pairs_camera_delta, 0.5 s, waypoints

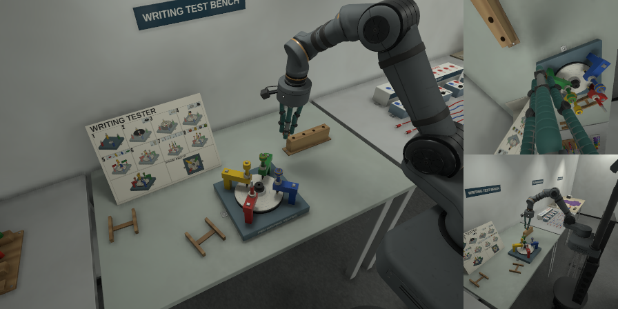R 192 -80 974, 1 70 72, 70 50 -50, 24. Base. Camera 786, -7 -75 -66

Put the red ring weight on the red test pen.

position x=-101 y=+90 z=-145 rotation rx=-1.8 ry=-12.6 rz=-12.2 grip=-5 | base forward=+0 left=+0 turn_left=+0.0
